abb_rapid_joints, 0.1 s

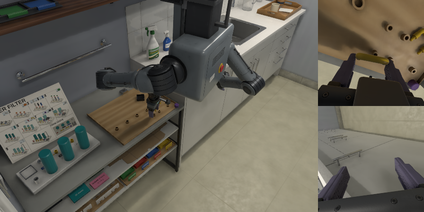R joints -55 -3 29 118 34 -48 -47, 19 -593 66, -4 -71 -70, -2 70 -71, 94. L joints 72 4 -117 105 -59 -34 -167, 286 -47 60, 13 -15 -98, 10 -98 16, 62. Torso joints 506. Base. Camera -387 925 1118, 41 -64 -65, -84 -54 0
T_ROB_R: MoveAbsJ [-55.4,-3.2,29.2,118.3,34.0,-47.9,-46.6], vmax, fine, tool0;
T_ROB_R: g_MoveTo 94.0;
T_ROB_L: MoveAbsJ [71.5,3.9,-117.2,105.1,-58.6,-33.9,-167.4], vmax, fine, tool0;
T_ROB_L: g_MoveTo 62.3;
Set_torso [506.5];
Set_base [0.0,0.0,0.0];

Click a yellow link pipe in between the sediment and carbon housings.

T_ROB_R: MoveAbsJ [-55.4,-3.2,29.2,118.2,34.0,-47.9,-46.6], vmax, fine, tool0;
T_ROB_L: MoveAbsJ [71.0,10.0,-115.1,104.2,-54.6,-25.3,-170.9], vmax, fine, tool0;
T_ROB_L: g_MoveTo 52.3;
Set_base [0.1,0.0,0.0];
